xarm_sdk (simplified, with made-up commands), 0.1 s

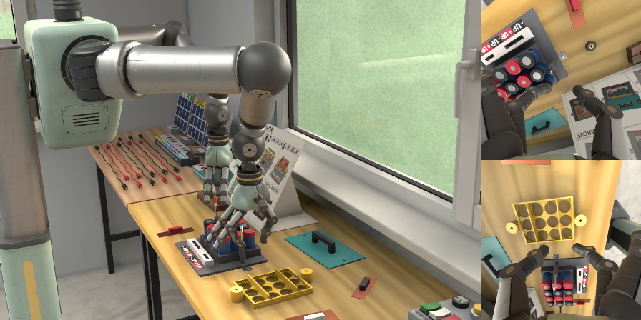R 390 -239 141, 1 0 -100, -100 0 -1, 37, tips 0 -28 145, 23 102 129, 0 27 147, -23 102 129. L 443 107 142, 0 0 -100, 52 86 0, 38, tips 0 29 145, 23 -100 131, 0 -27 146, -23 -97 133. Base. Camera -126 -1478 754, 35 89 -29, 92 -38 -4
right.set_servo_cartesian([390.2, -239.4, 140.5, -179.7, -0.1, -90.2])
right.set_gripper_position(252)
right.move_thumb(0.0, -28.4, 144.8)
right.move_index(23.0, 102.3, 129.0)
right.move_middle(0.0, 26.6, 146.6)
right.move_ring(-23.0, 102.4, 129.3)
left.set_servo_cartesian([442.9, 107.3, 141.6, -180.0, 0.3, 148.8])
left.set_gripper_position(258)
left.move_thumb(0.0, 29.0, 144.7)
left.move_index(23.0, -99.8, 131.5)
left.move_middle(0.0, -27.0, 146.2)
left.move_ring(-23.0, -97.4, 133.2)
base.move(0.0, 0.0, 0.0)

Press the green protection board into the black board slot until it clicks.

right.set_servo_cartesian([390.2, -239.4, 141.2, -179.7, -0.1, -90.2])
right.set_gripper_position(251)
right.move_thumb(0.0, -28.9, 144.7)
right.move_index(23.0, 102.0, 129.3)
right.move_middle(0.0, 25.9, 146.5)
right.move_ring(-23.0, 102.3, 129.4)
left.set_servo_cartesian([454.2, 165.8, 137.9, -180.0, 0.3, 155.3])
left.set_gripper_position(255)
left.move_thumb(0.0, 29.3, 144.7)
left.move_index(23.0, -102.3, 129.4)
left.move_middle(0.0, -27.3, 146.2)
left.move_ring(-23.0, -102.3, 129.5)
base.move(0.1, -0.1, 0.0)
